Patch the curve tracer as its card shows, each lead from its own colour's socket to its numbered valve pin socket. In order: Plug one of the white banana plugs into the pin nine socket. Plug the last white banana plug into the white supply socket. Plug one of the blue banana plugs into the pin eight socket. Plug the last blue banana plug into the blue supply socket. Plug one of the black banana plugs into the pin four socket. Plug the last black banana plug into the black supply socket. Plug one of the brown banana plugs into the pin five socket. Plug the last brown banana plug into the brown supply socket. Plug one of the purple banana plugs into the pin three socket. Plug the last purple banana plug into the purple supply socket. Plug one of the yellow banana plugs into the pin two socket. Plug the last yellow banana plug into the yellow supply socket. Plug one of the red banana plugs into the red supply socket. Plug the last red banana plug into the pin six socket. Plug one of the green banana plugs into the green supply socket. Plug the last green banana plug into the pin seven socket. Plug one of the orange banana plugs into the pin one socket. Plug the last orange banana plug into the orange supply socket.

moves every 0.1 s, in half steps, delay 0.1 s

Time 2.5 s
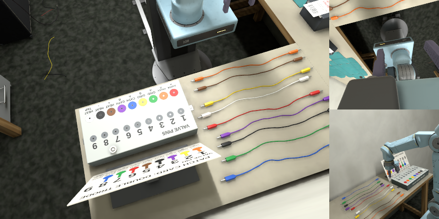C564 R553622399500600499405499470072e515551468

hold
R495508490502498502500
R490522475505496506500
R482540456507484515500
R473554444506466527500
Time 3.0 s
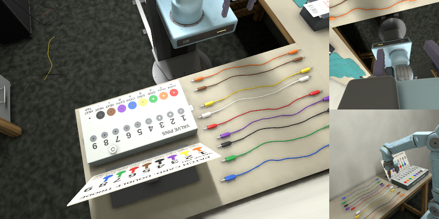C564 R551625395496600502406497467072e516551465

R467562435507450537500
R466564431507444541492
R466566427508442543500
R466564427512442543479
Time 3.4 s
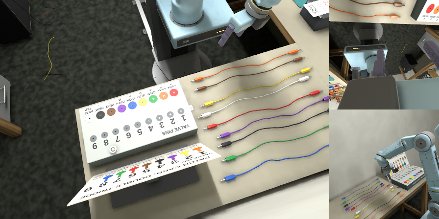C564 R544639380468595500428476435068e521555446

R466562429514444543500
R466562429516446544479
R466560429518446544500
R466560427520446544481
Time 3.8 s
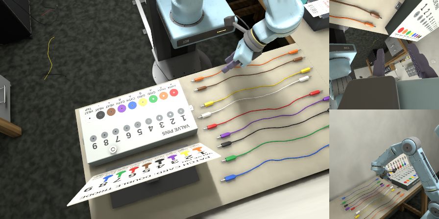C564 R537652365441580493470470410038e529564427

R468560429522448546500
R471562433526448546494
R475566444527454542500
R476574454525464536500
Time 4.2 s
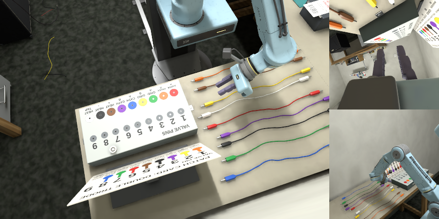C564 R530666350422560479515486402024e539576412

R483570468518476526500
R487558485
R492536495502496502500
R496514500
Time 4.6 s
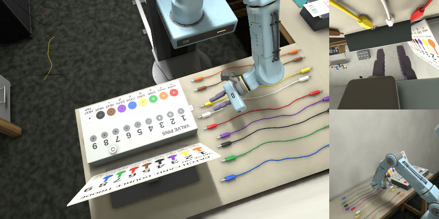C564 R526679344417550474530500405024e545589402

R500502500500500500500
R502500500
hold
R492508495500498500500
R481520486500496500500
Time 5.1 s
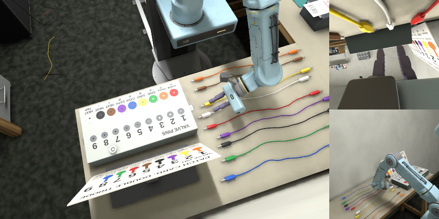C564 R526680344417550474530500405024e546590401

R474532480500494500500
R476542480500494500500e486526473
R485542489500496500500
R494532496500498500494
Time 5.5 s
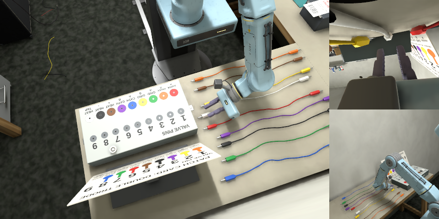C564 R522687341418550471534500406024e544594397

R500518498
R501508494
hold
hold
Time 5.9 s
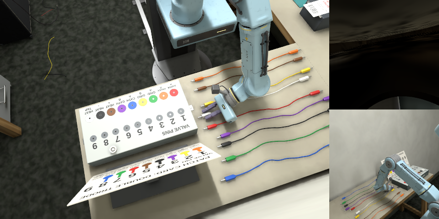C564 R521692339419550470535500406018e544598394

R500498500500500500482
hold
hold
hold
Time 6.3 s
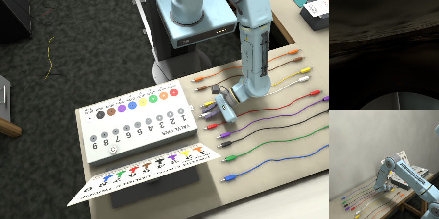C564 R521692339419550470535500406014e544598394

hold
hold
R500476500
R500446500
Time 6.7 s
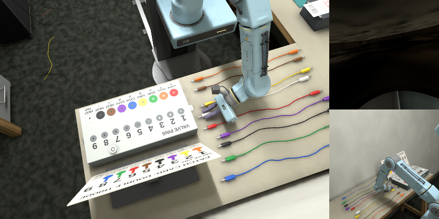C564 R521691339419550470535500406014e544598394

R502412500
R502386500
R502370500e473426560
R502364500500500500500
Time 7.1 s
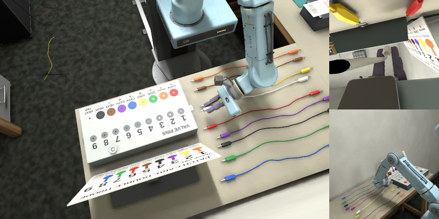C564 R521674339419550470535500406014e542586402

R504362500
R506362502500500500500
R504366500
R504364500
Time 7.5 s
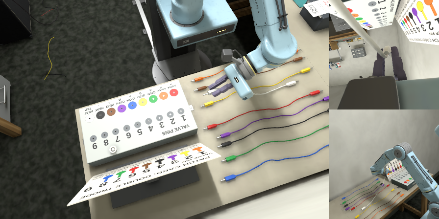C564 R522643340419550470535500406014e537572416

R506366501500500500500
R506366501
R504362500
R498366500
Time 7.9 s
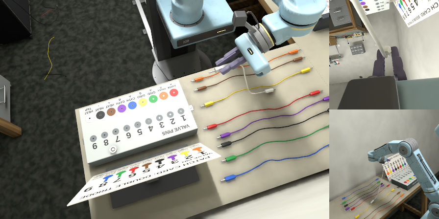C564 R523613340419550470535500406014e534565427

R470378496
R438392493
R401432490
R375466484e445488505
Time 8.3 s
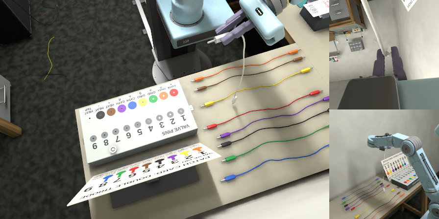C564 R517586339419550470535500406014e531562431

R361488482
R363496483
R367496483
R365496483
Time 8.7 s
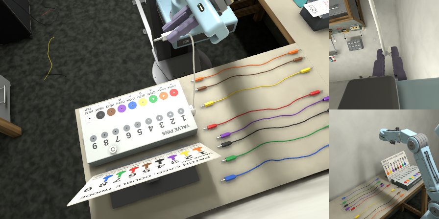C564 R488582336418550470534500406014e520560432

R365496485498500500500
R367500485496504496500
R379516486484512477500
R395536485472518455500
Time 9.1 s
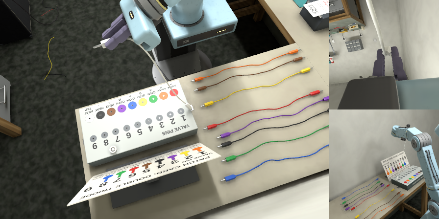C564 R459581333419550471533499406014e511562428

R419554489467520441500
R439570491467520433500
R454584492470522429500
R464592493474522428500
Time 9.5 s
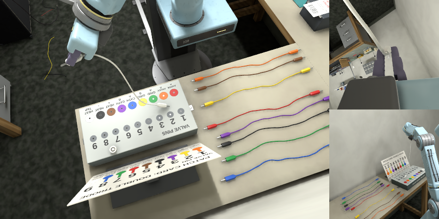C564 R440592330440573468512468406014e497565423

R473600492480526430500
R473602492484530430500
R475604492486536433500
R472604494489542435500
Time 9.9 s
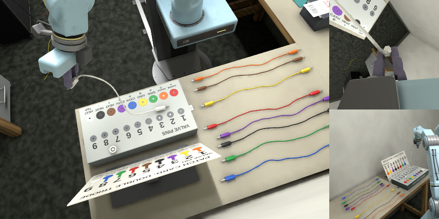C564 R432614328477590462472457414014e481571420

R473606488493548439500
R473606482495554443500
R480606470494558447500
R485606459494556453500
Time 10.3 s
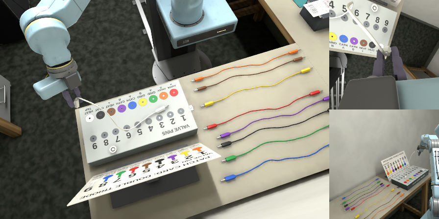C564 R426637326505591459427475436014e467582415

R494608449497548462500
R500604450498536474500
R505584464499520488500
R504560480
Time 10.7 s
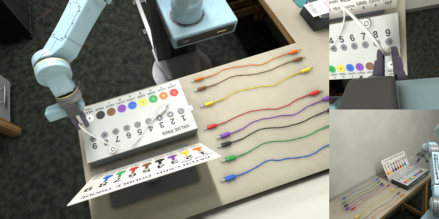C564 R425660316515587452406499467014e460596406

R501528494
R500510498500500500500
hold
hold
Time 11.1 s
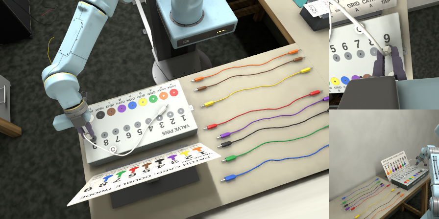C564 R425668313515586452405500470014e459601403

hold
R498510506
R497520510
R498516506
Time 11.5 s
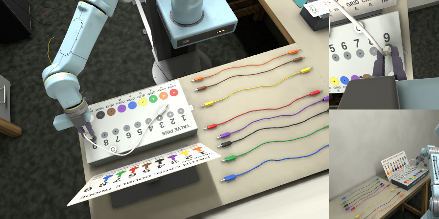C564 R425670314515586452405500470014e459600404

R500506502
R500508500
R500514500
R500520500
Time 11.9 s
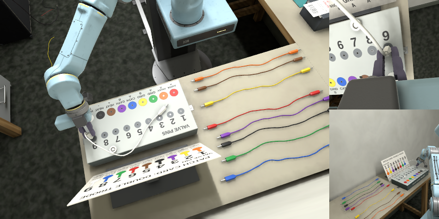C564 R424672314515586452405500470014e458601404

R500526498
R500530496502500500500
R502530494
R502526494502500498500
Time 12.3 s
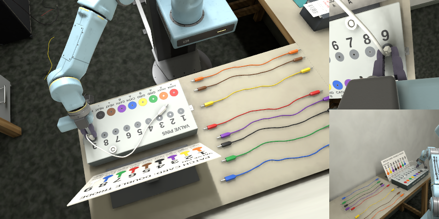C564 R424676314515586452405500470014e457603403

hold
hold
R500508496500500500500
R500500500
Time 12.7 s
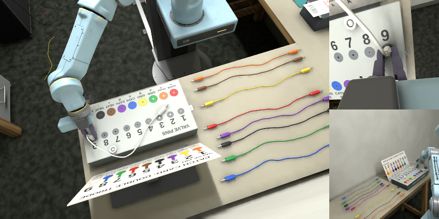C564 R424676314515586452405500470014e457603403

R500498500
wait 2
R500496500498500500510
hold
R500498500500500500500
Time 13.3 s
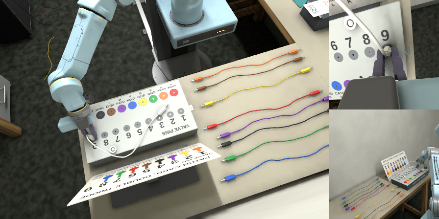C564 R425676314515586452405500470015e457603403

hold
R499490506
R499472516
R496444528500504496500
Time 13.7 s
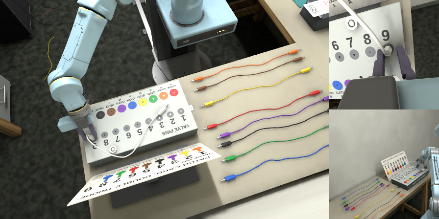C564 R425675315515586452405500470024e457602404

R493420538499514488500
R494408548502526476500
R500408552507538460500
R511420555514544449500
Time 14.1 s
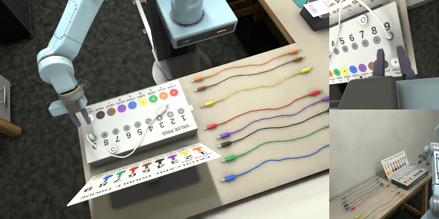C564 R424659323518585450402509480024e459591412

R529434559521542446500
R552454549531536446503
R578480527539526447500
R594504506547522448503
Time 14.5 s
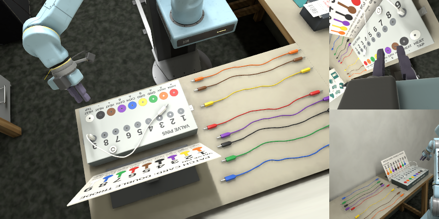C564 R429645335535582454412546515025e462583419

R595516494552520452500
R589520487558518459500
R588520485561516465500
R584522485563514471505
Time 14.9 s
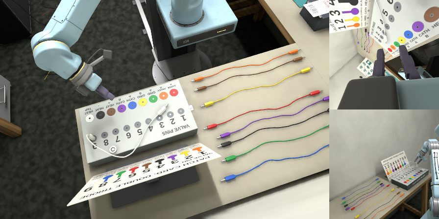C564 R449647335558578477438561549028e466587411

R581524487566514477500
R575526488570516482500
R571528490569516486500
R563540491565514487500
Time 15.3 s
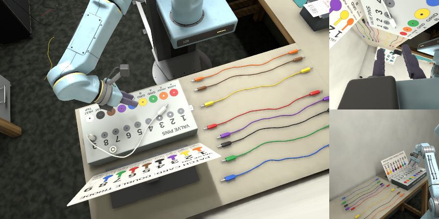C564 R467651332570571506455538581033e470598398

R557552493559510491500
R543556496543506494500
R526554500520502496500
R510538503
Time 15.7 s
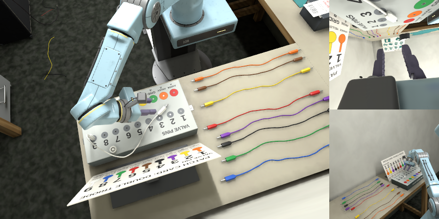C564 R479662330576559528465502594033e474613388

R502518502
hold
hold
R511510507500502500503
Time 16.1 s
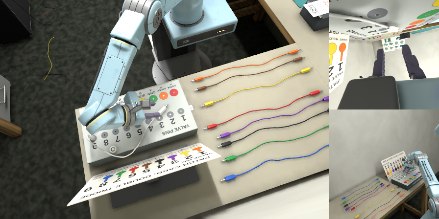C564 R480667331577557529465500594033e474615387

R523524514500504500500
R525536514
R519542510500502500500
R511538507
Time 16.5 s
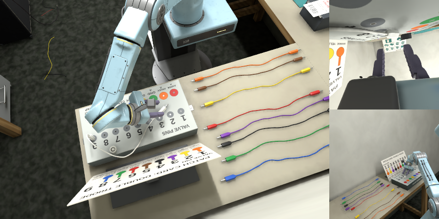C564 R484671333577557527466500594036e477612387

R504526504500500500491
R498512504
R497504508500500502482
R495500510
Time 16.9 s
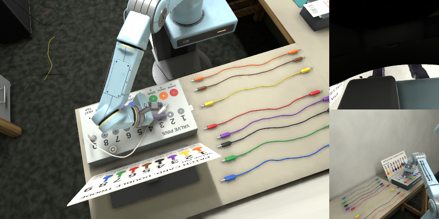C564 R485677334578557527467500594036e478613386

R497500510500500500500
R498500506
hold
R500502500500500500497
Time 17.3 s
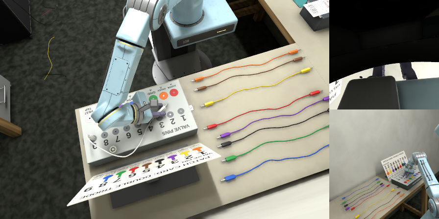C564 R485677336577557527467500594019e478611387

R500502500500500500491
R500500500500500500492
R500500500500500500493
R500500500500500500493
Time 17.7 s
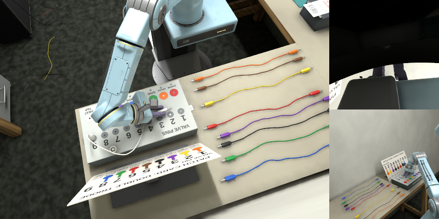C564 R485677336577557527467500594014e478611387

R500500500500500500493
hold
hold
R500478500498500502500
R498452500492500501500
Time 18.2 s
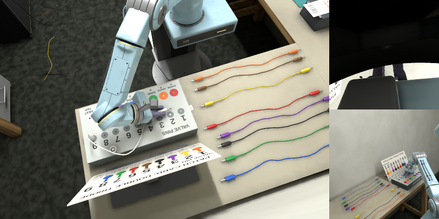C564 R485677336577557527467500594014e478611387

R490424501472496504500
R478410502451490506500
R465408505437488511500
R454418502433486514500
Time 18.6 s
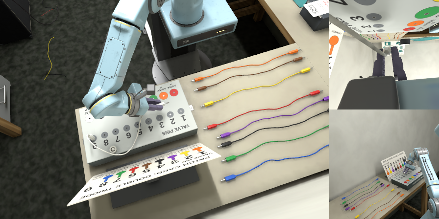C564 R482662336575564517463519591014e478598394

R444422503430486520500
R438428503432486524500
R432430502433486529500
R428432502435486531500
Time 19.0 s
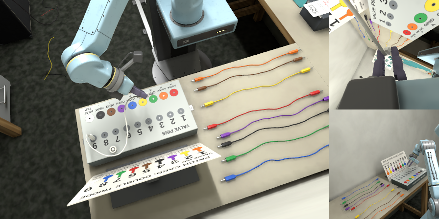C564 R471645337564576488448555566014e478581409

R421434503439486537500
R411438503440486543500
R400446502444484547500
R390458501450484550500
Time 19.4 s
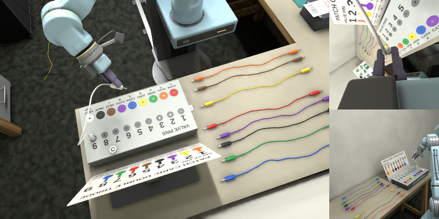C564 R453631337546578457426560530014e476572423

R380476498457484555500
R378498498465484555500
R398546493478478548500
R426590492491472541500
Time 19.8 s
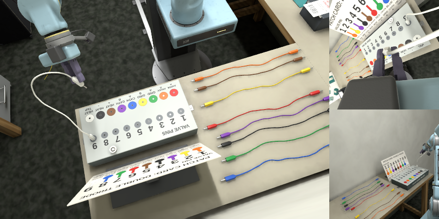C564 R428625337522574437405531503014e470571429

R463620489499468536500
R489632491505464533500
R503630488508470521500
R505618488507482509500
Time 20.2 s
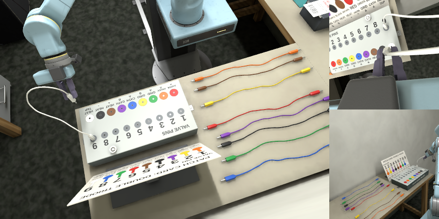C564 R418648336516578439402503478014e460580424

R505588492506492502500
R502556494
R502530496
hold
